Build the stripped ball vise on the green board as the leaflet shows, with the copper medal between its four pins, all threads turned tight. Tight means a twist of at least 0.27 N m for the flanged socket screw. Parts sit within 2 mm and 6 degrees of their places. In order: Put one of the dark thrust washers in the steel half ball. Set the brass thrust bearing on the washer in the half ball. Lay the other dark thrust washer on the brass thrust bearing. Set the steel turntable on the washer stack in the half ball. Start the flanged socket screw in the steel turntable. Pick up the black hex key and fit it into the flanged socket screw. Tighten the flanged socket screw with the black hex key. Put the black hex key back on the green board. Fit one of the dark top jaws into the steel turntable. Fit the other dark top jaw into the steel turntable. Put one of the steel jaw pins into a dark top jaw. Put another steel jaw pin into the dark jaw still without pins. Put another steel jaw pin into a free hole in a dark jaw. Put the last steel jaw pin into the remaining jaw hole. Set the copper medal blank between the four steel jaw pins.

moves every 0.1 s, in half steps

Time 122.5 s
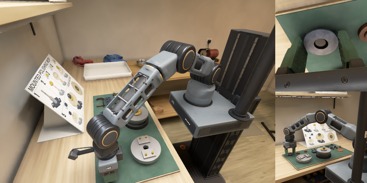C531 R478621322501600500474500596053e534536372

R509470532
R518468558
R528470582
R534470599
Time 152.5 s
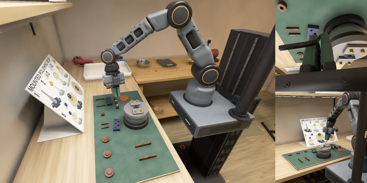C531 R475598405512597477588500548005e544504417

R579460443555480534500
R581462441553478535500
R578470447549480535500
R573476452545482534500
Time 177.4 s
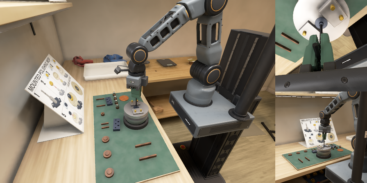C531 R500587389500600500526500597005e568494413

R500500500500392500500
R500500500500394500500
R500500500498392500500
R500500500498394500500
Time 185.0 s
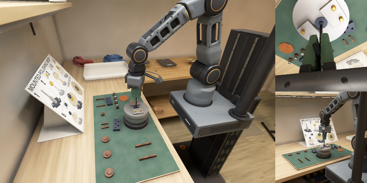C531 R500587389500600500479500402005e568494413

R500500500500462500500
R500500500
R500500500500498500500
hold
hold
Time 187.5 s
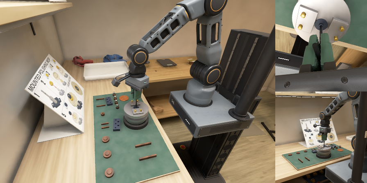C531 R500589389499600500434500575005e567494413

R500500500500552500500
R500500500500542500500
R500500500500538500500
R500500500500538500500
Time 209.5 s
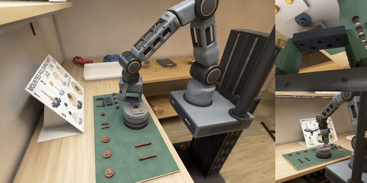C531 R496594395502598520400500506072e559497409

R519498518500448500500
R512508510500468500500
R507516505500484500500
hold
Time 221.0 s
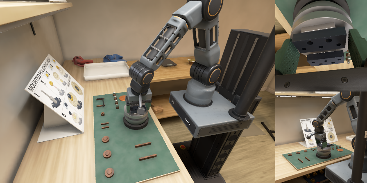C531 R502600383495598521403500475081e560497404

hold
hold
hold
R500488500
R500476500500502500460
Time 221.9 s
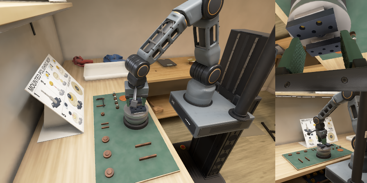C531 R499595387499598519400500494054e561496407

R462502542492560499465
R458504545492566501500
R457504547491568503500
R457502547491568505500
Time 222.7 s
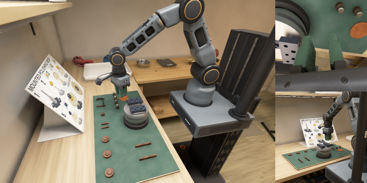C531 R481596407505600503443501582024e549501414

R464526543497562508500
R467546537497554508500
R478564525499536506500
R487572514499522504500
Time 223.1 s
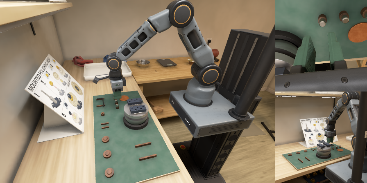C531 R474607414501600500474501597024e542505417

R495560505
R500536502
R502516500
hold
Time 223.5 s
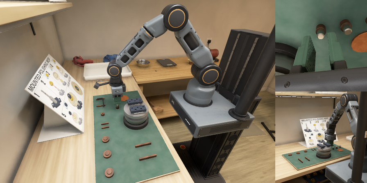C531 R474614414500600499476501597024e537509417

hold
R500500500
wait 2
R500508500
R498516500
R498524500502500500500
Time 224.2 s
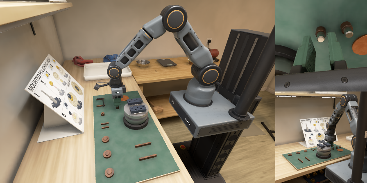C531 R474616414500600500476501597024e536510417

R498526500
R500524498
R500518500
R500508500
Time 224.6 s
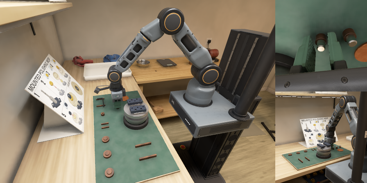C531 R474621414500600500476500597024e533512417

hold
R500500500500500500483
hold
hold
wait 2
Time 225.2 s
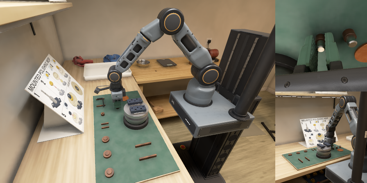C531 R474621414500600500476500597013e533512417

hold
hold
hold
R500488500
R500474500
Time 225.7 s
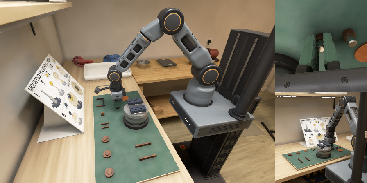C531 R474620414500600500476500597012e534512417

R500456500
R500440498
R506420491
R511410482
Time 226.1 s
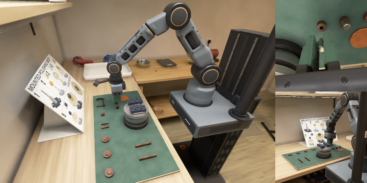C531 R474608413500600500476500597012e541506417

R525418464
R536434445
R545454429
R552474420
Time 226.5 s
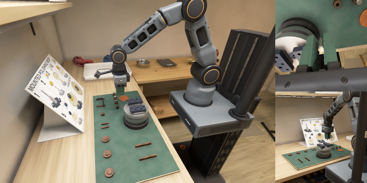C531 R482593402500600501476499597012e552499414

R555488418
R552494420
R544498431
R535504447
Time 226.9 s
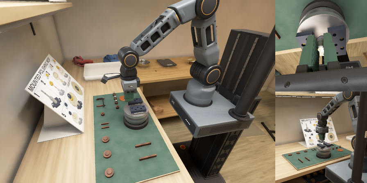C531 R493591386500600501476499597012e559496410

R522510467
R511516484
hold
R500504500
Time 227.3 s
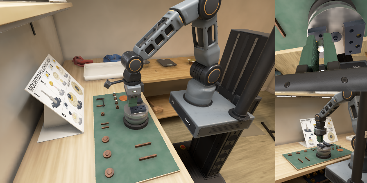C531 R496593381500600500476500597012e560497408

hold
hold
hold
R500502500
R500506498
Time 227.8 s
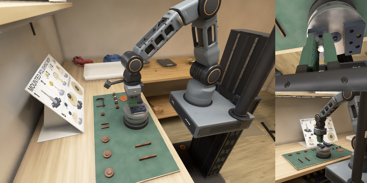C531 R496594381500600500476500597012e560497408

R500510498498500500500
R500512500
R500510500
R500510500
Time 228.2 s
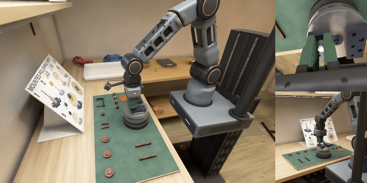C531 R496596381500600499476501597012e559497408

R500512500
R500512500
R500508500
hold
hold
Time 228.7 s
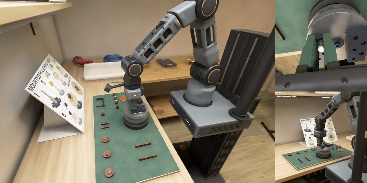C531 R496598381500600499476501597012e557498407

R500502500500500500510
hold
hold
hold
R500500500
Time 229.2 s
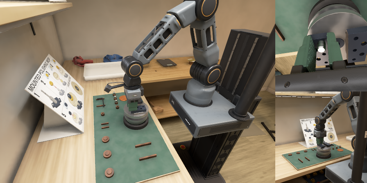C531 R496598381500600499476501597022e557498407

hold
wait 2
R500488500
R500476502500500500503
R494468511
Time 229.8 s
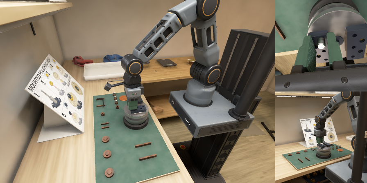C531 R496596381500600499476501597022e559497408

R486470522
R474484544
R464502565
R455516582
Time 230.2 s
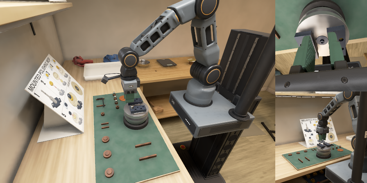C531 R491592390500600499476501597025e558497411

R451524587
R453534585
R455544584502500500500
R456552580
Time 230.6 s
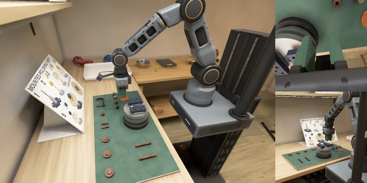C531 R481599408501600499476501597025e549501416

R457556576
R461554570
R467548559
R482538535
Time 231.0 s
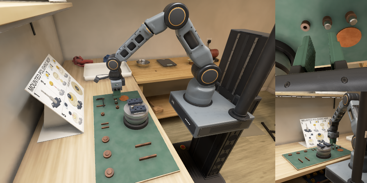C531 R472610423501600500476501597025e538508421

R491528515
R497516504
hold
hold
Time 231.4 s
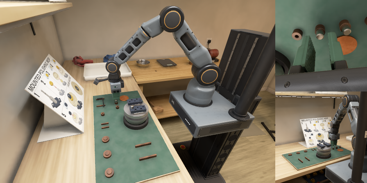C531 R471614425500600500476500597025e535510422

hold
R498506498
R498514498
R498524498
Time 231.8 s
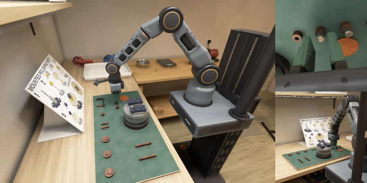C531 R471616425500600500476500597025e534511422

R500528498
R500524498
R500518500
R500508500
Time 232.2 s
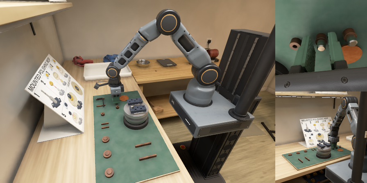C531 R471621425500600500476500597025e532514422

hold
R500500500500500502482
R500500500
hold
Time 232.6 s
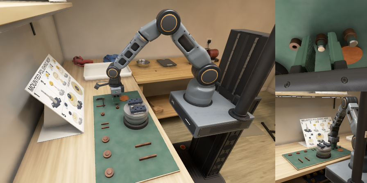C531 R471621425500600500476500597020e532513422

hold
hold
hold
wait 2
R500488500
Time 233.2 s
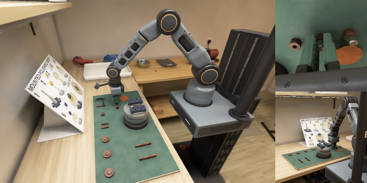C531 R471621425500600500476500597012e532513422

R500474498
R508464489
R517456474500500498500
R530448456
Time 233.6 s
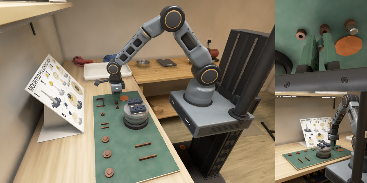C531 R472614422500600500476500597012e537509421

R541444440
R548440431
R549440429
R549440429
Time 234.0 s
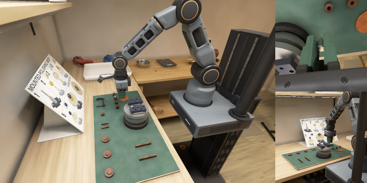C531 R482601408500600500476500597012e549501415

R548444433
R541458440
R533476451
R522496469
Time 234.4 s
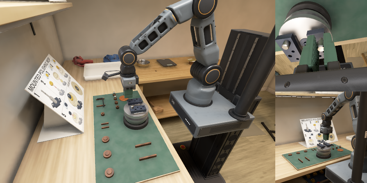C531 R491592396500600500476500597012e559496413

R511508486
R503510496
hold
hold
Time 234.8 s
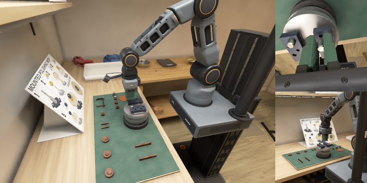C531 R492594394500600500476500597012e559496412

hold
R500502500
R500506500
R500510500
R500510500
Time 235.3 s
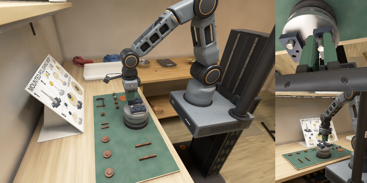C531 R493595394500600500476500597012e559497412

R500510500
R500510500
R500512500
R500510500
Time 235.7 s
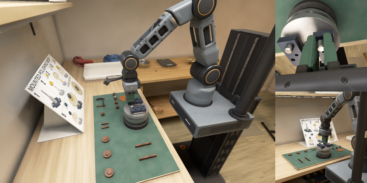C531 R493597394500600500476500597012e557497411

R500508500
hold
hold
R500500500500500498510
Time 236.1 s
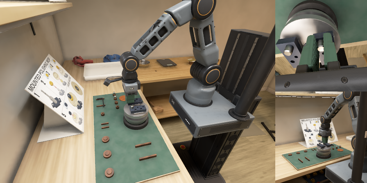C531 R492598394500600500476500597012e557497411

hold
hold
hold
hold
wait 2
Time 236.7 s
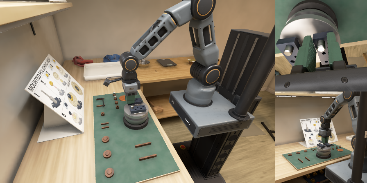C531 R492598394501600500476500597022e557497411

R500488500
R500476502500500500503
R496468510
R488470520
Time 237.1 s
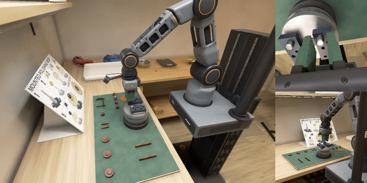C531 R492594394501600500476500597022e559496412

R477488541
R466510557
R457530572
R454540577500500502500
